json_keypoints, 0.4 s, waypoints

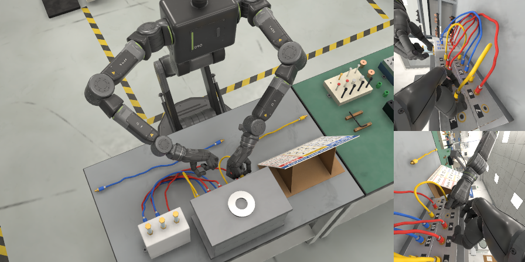R 572 -219 198, 71 19 -68, -1 97 26, 12, tips 17 28 106, 18 66 108, 6 44 74, -10 40 66, -22 39 60. L 616 -100 127, 69 0 -73, 0 100 1, 9, tips 18 -30 107, 19 -62 108, 6 -46 63, -10 -43 56, -22 -42 51. Base. Camera 1173 -534 1745, -45 20 -87, 41 91 -1
{"right": {"points": [487.1, -241.8, 279.9, 572.3, -234.6, 194.3, 572.0, -203.7, 202.5], "thumb": [17.4, 27.9, 106.5], "index": [17.6, 66.0, 108.0], "middle": [6.2, 43.7, 74.4], "ring": [-10.2, 40.2, 66.1], "little": [-21.6, 39.5, 59.6]}, "left": {"points": [533.4, -100.1, 214.3, 616.0, -85.5, 127.3, 615.9, -114.5, 127.1], "thumb": [18.5, -29.7, 106.7], "index": [18.6, -61.7, 107.5], "middle": [6.4, -45.6, 62.5], "ring": [-10.3, -42.9, 56.2], "little": [-21.8, -41.6, 51.1]}, "base": [0.0, 0.0, 0.000]}

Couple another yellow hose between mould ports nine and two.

{"right": {"points": [487.1, -241.1, 279.9, 572.3, -233.9, 194.2, 571.9, -202.8, 202.4], "thumb": [17.3, 27.6, 106.3], "index": [17.6, 65.7, 108.0], "middle": [6.2, 43.9, 74.5], "ring": [-10.3, 40.4, 65.7], "little": [-21.2, 39.6, 59.0]}, "left": {"points": [523.2, -99.8, 211.2, 608.4, -84.8, 126.9, 608.6, -112.6, 126.8], "thumb": [17.5, -30.7, 106.7], "index": [17.6, -63.0, 107.5], "middle": [6.4, -43.6, 69.7], "ring": [-10.3, -41.9, 60.2], "little": [-21.8, -40.6, 54.1]}, "base": [-0.1, 0.0, 0.000]}
